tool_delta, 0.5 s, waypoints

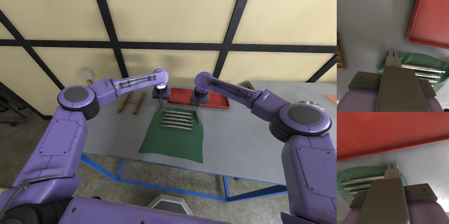R 170 499 478, 1 100 9, 99 0 -16, 2. L -39 500 512, 1 100 9, 99 0 -15, 2. Base. Head 8 48. Camera 528, 0 74 67, 100 0 0

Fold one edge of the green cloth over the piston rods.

R448499480500529500498 L448501480500529500499 B500500500
